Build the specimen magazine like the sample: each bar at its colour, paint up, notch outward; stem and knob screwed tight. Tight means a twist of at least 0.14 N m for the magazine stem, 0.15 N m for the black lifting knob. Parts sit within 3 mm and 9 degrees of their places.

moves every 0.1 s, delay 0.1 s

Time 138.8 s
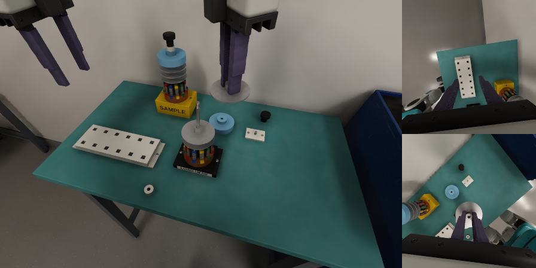C549 R508555330506600502539500408017e567503290 L424562352500600500528500596060e389514288 E505549

R464507492500500500500
R481514496
R494516499
R500515500
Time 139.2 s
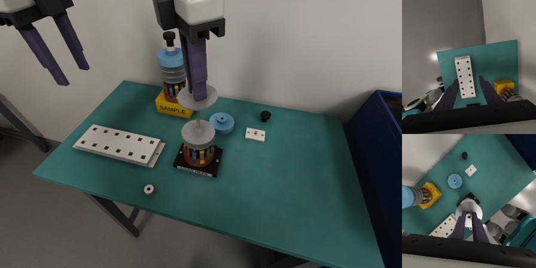C549 R497560327507600502539500408017e559504292 L424562352500600500528500596060e389514288 E505549

R501512501
R500507500
hold
hold
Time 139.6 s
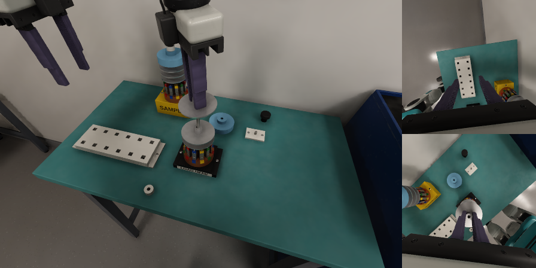C549 R498563327507600502539500408017e560506292 L424562352500600500528500596060e389514288 E505549

R499503500
R499505500
R499506500
R498506499
R498506499
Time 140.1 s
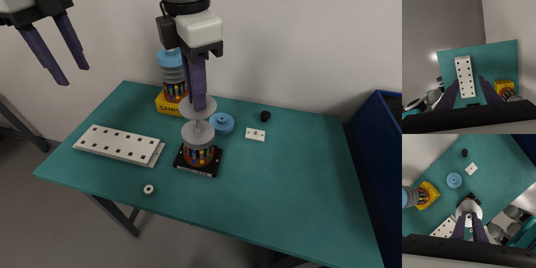C549 R497565328507600503539500408017e560507293 L424562352500600500528500596060e389514288 E505549

R499505499
R499503499
hold
hold
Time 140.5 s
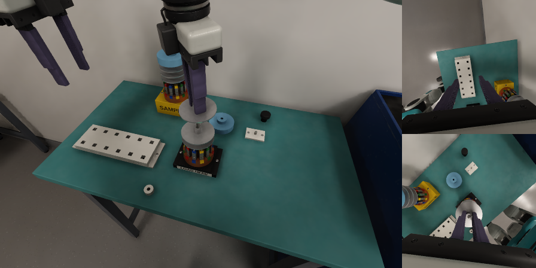C549 R497567328507600503539500408017e560508293 L424562352500600500528500596060e389514288 E505549

R499510500499500504500
R500520500497500507500
R500525500e514513503
R500526500499500502500e506510503
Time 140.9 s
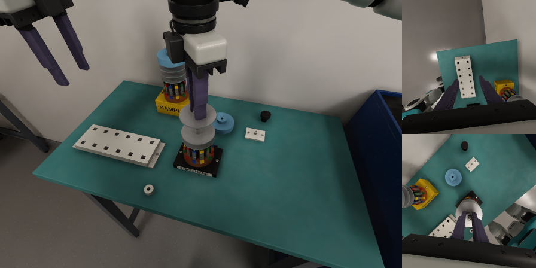C549 R497574328500600500539500408017e564512294 L424562352500600500528500596060e389514288 E505549

R500521499
R500514500500500500516
R500507500
hold
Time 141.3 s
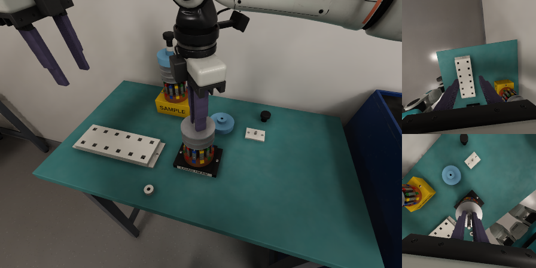C549 R498580328500600500539500408017e565515295 L424562352500600500528500596060e389514288 E505549

R500501500
hold
hold
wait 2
R500488500
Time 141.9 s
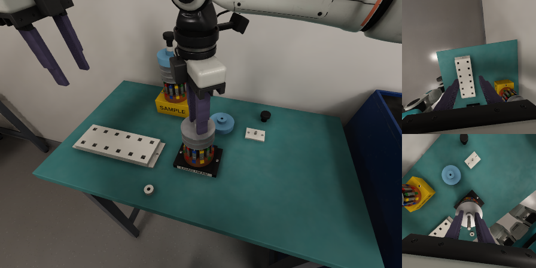C549 R498581328500600500539500408033e565515295 L424562352500600500528500596060e389514288 E505549

R500473500
R500457500
R501448503501499499506
R509458517503497496500
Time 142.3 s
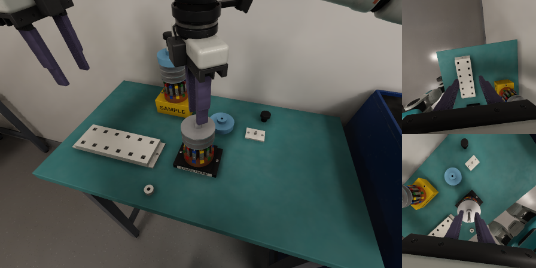C549 R498567328500600500539500408033e563508293 L424562352500600500528500596060e389514288 E505549

R519476533505495492512e483486495
R525500544506494489500e483497499
R527520547507493488505e485508503
R525533544506493489500
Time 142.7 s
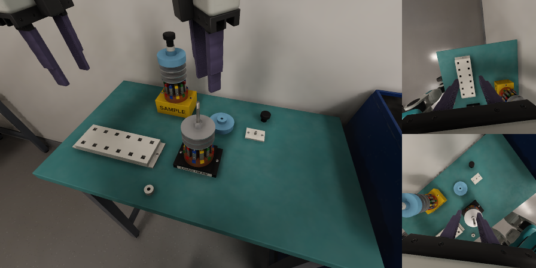C549 R506560342512599508546501411050e556507292 L424562352500600500528500596060e389514288 E505549

R521538539506494491503
R517541532505496492500
R514544525504497493500
R510545518503497495500
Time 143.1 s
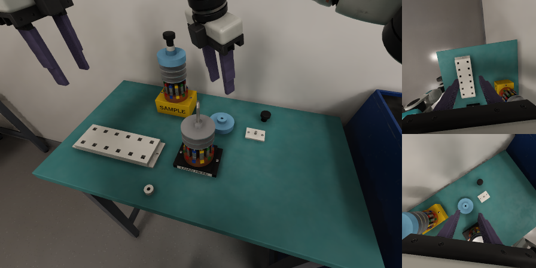C549 R515576358524596515553500415053e552516295 L424562352500600500528500596060e389514288 E505549

R507545513502497497500e499520505
R505543509502498498500
R503540505502499499503
R501535503501500499500
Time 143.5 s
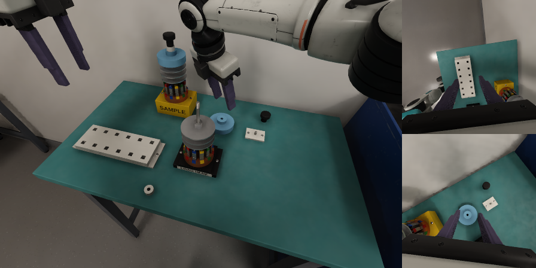C549 R518595363528594519556500417053e552526297 L424563352500600500528500596060e389514288 E505549

R501527501
R500515500
R500505500
hold
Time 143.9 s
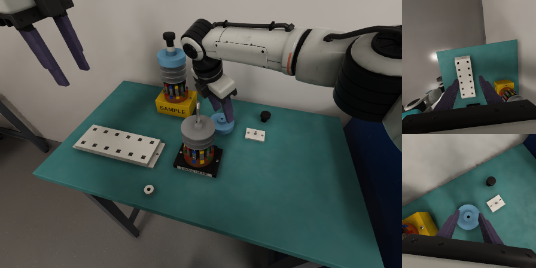C549 R518605363529594519556500417056e551530298 L424563352500600500528500596060e389514288 E505549

hold
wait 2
R500504500500500500497
R501509500500500500487
R501512500
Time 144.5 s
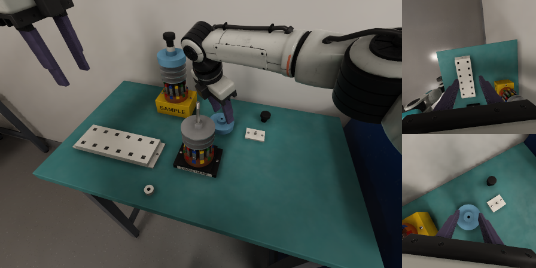C549 R518607363529594519555500417056e551531298 L424563352500600500528500596060e389514288 E505549

R500511500
R499506500
R500502500
hold
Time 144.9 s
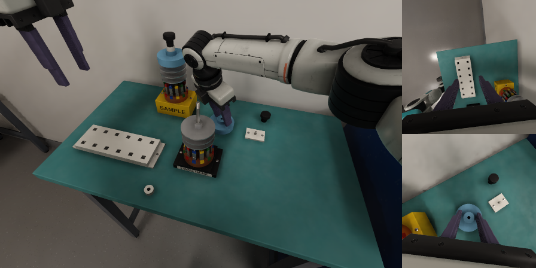C549 R518610363529594519555500417043e551533298 L424563352500600500528500596060e389514288 E505549

R500500500500500500460
R500500500500500500460
R500500500500500500490
R500500500500500500490
R500496500500500500490
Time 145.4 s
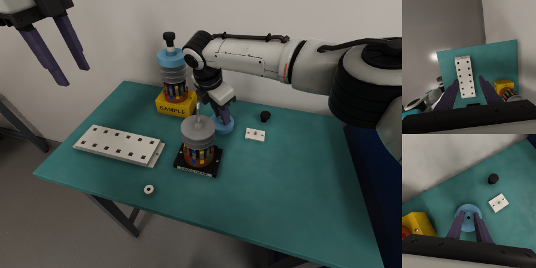C549 R518610363529594519555500417029e551533298 L424563352500600500528500596060e389514288 E505549

R500489500
R500483500e500487499
R500481500
R499485500
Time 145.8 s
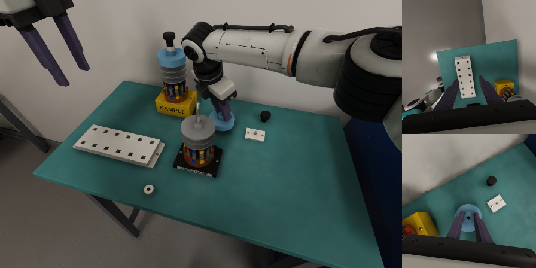C549 R518604363529594519556500417029e551528298 L424563352500600500528500596060e389514288 E505549

R500493500
hold
hold
hold
R500483500
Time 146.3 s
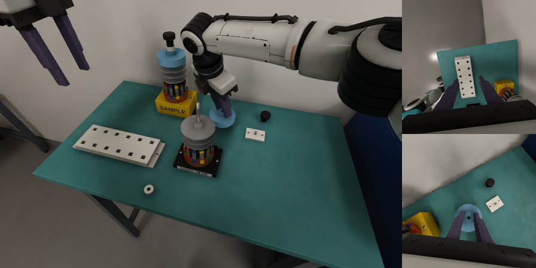C549 R518602363529594519555500417029e551528298 L424562352500600500528500596060e389514288 E505549

R499465499
R497448496500499501500
R495440491
R492437485499498500500e498465490
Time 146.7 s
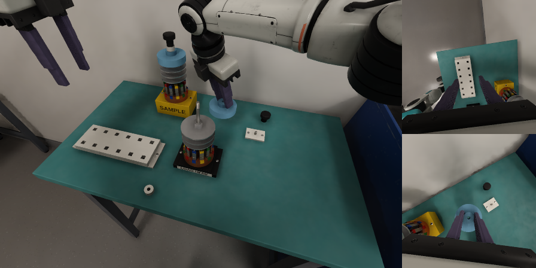C549 R518585362528594520556501417029e553518296 L424562352500600500528500596060e389514288 E505549

R488440478498497500500e497465488
R483446468498496501500
R478454459498495502500
R474463452498494502500
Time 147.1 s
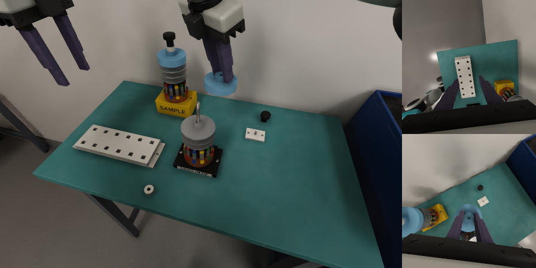C549 R511560351525595520561500420029e553504291 L424563352500600500528500596060e389514288 E505549

R473473450498494502500e501479489
R478490458498495501500e500487493
R484505469498497501500e501497498
R491513484498498501500e502503502
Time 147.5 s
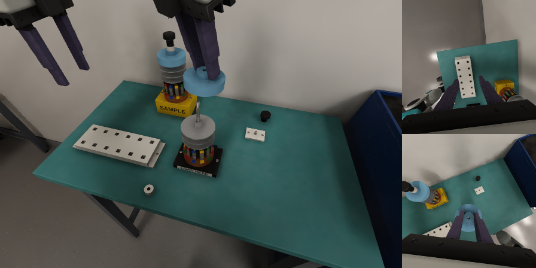C549 R501551332522595520567500426029e554497288 L424562352500600500528500596060e389514288 E505549

R497515495
R500515500
R500513500
R500508500
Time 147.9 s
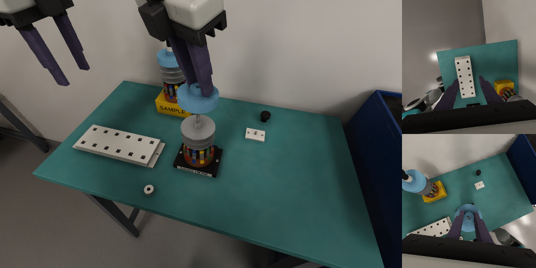C549 R499557329521596519568500427029e555500289 L424562352500600500528500596060e389514288 E505549

hold
hold
hold
R500502501
R501505501
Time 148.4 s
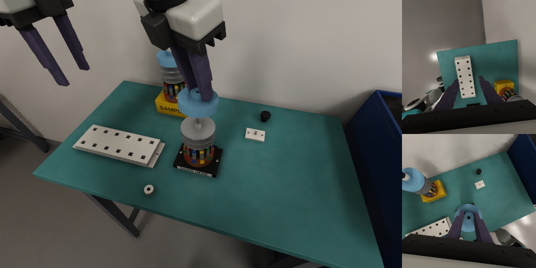C549 R499558329521596519568500427029e555500290 L424562352500600500528500596060e389514288 E505549

R501506501
R500506501
R500506501500501500500
R501505500
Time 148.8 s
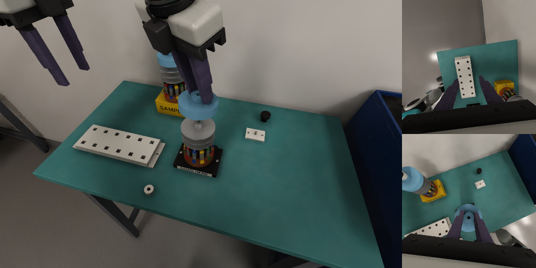C549 R499561329521596519568500427029e556502290 L424562352500600500528500596060e389514288 E505549

R501503500
hold
hold
R500507500503500497500
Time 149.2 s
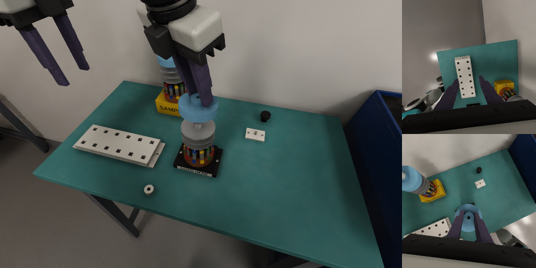C549 R499562329521596519567500426029e556502290 L424562352500600500528500596060e389514288 E505549

R499513499505500495500
R499516499
R499516500
R500514500
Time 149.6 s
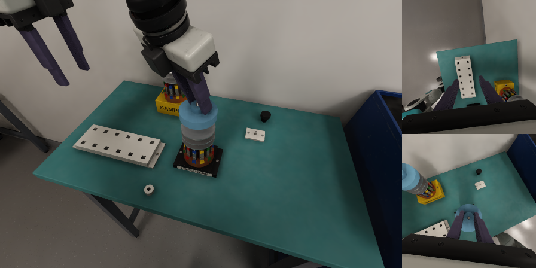C549 R499568329525594523567500426029e554504291 L424562352500600500528500596060e389514288 E505549

R500510500500500500516
R499505500
hold
hold
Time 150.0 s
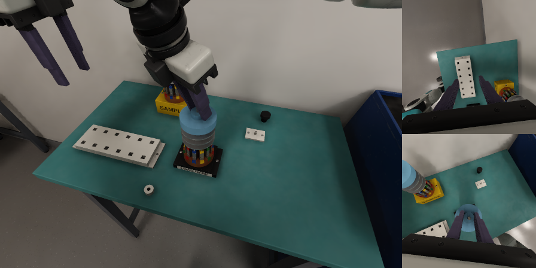C549 R499571329525594523567500426044e554505292 L424562352500600500528500596060e389514288 E505549

hold
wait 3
R500488500
R500476499e498487494
R496467496498500502500e497484492
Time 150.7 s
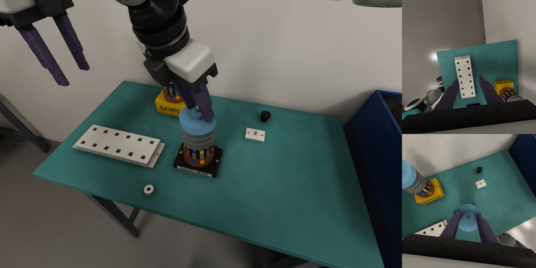C549 R499567329525594523567500426045e554502290 L424562352500600500528500596060e389514288 E505549

R489469492497501505500
R479496484494504510500
R470526477491506515500
R467541474489506517500
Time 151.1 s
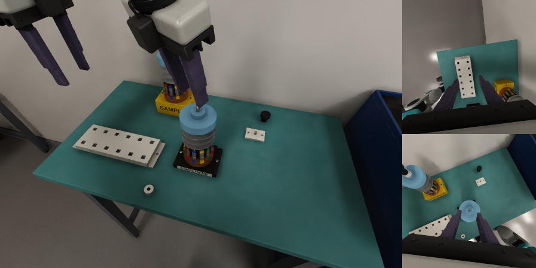C549 R492561324515598516564503423045e554503291 L424562352500600500528500596060e389514288 E505549

R466543473488506517500
R465542473487506517500e505532512
R465542474487506517500e506533510
R467544475488506515500
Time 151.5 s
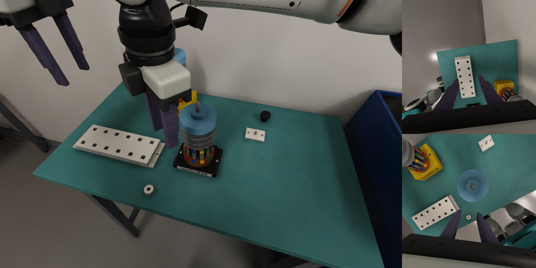C549 R477580312490600498556504417045e556517296 L424562352500600500528500596060e389514288 E505549

R471546477489506514500
R478546483491504511500
R486545490494502507500
R493538494
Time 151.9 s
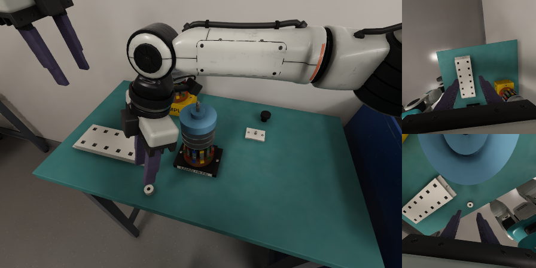C549 R466600304472595484549500413045e557534298 L424562352500600500528500596060e389514288 E505549

R497528497
R499515500500500501500
hold
hold
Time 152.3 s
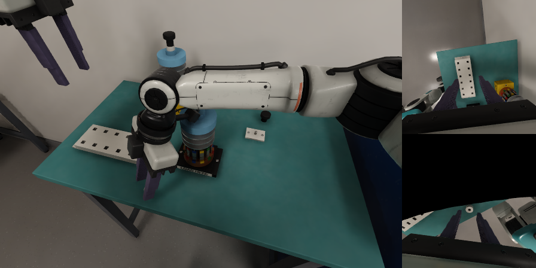C549 R464610303470594483549500413045e557539298 L424562352500600500528500596060e389514288 E505549

hold
R500505499e500497500
R500510499500501500490e499501500
R500511500
